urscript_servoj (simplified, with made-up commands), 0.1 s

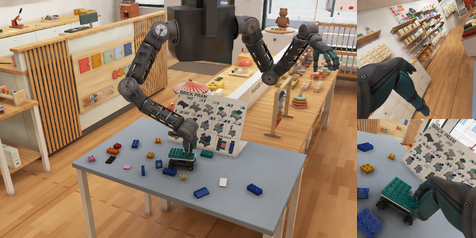R joints 27 40 -58 88 80 -90 -114, 344 -210 77, -2 -4 -100, -86 51 0, 26, tips 14 24 124, 23 65 125, 6 65 124, -10 43 56. L joints 2 26 36 134 44 -90 -4, 449 437 466, 34 -1 -94, -94 0 -34, 96, tips 15 12 123, 21 -106 124, 4 -106 125, -13 -107 122. Torso joints 521. Base. Camera 1733 -706 959, -86 28 -42, 32 95 -2
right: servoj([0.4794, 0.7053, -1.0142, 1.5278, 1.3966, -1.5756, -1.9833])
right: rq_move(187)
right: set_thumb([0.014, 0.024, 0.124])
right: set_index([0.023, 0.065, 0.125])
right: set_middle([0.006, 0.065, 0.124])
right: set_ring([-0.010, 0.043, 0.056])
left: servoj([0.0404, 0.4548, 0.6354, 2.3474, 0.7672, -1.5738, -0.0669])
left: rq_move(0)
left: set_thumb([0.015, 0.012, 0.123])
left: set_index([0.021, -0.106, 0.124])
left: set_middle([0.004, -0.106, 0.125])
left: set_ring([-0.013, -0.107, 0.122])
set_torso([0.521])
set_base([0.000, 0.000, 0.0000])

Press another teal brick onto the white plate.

right: servoj([0.4796, 0.7002, -1.0167, 1.5176, 1.3939, -1.5738, -1.9865])
right: rq_move(223)
right: set_thumb([0.015, 0.028, 0.123])
right: set_index([0.023, 0.064, 0.125])
right: set_middle([0.006, 0.063, 0.124])
left: servoj([0.0401, 0.4549, 0.6362, 2.3476, 0.7678, -1.5743, -0.0673])
set_base([0.000, 0.000, -0.0001])
